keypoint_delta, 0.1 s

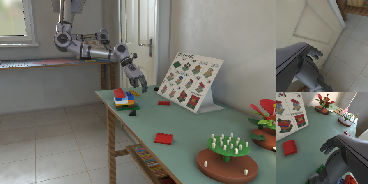R 8 324 1280, 15 97 17, 57 5 -82, 76, tips 15 1 124, 25 92 125, 5 92 125, -11 40 66, -27 38 59. L -282 277 2097, -49 85 20, -87 -48 -13, 96, tips 15 12 123, 26 -105 124, 5 -106 125, -16 -106 122, -39 -101 104. Base. Camera 428, 0 26 97, 100 0 0

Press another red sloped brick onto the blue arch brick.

R525504501474503492503501504t500500500i500500500m500500499r500500500l500500499 L500500500500500500500501499l500499499 B500500500
